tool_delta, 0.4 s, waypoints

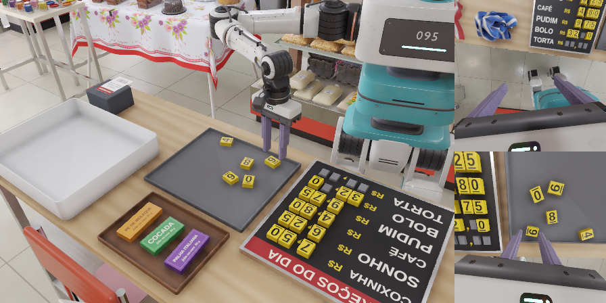R 103 666 857, 0 100 -1, -72 1 70, 44. L 576 414 748, 0 100 0, -93 0 36, 128. Base. Camera 1573, -3 61 79, 100 5 0

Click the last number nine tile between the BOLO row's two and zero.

R501506510500500505500 L500500500 B500500500
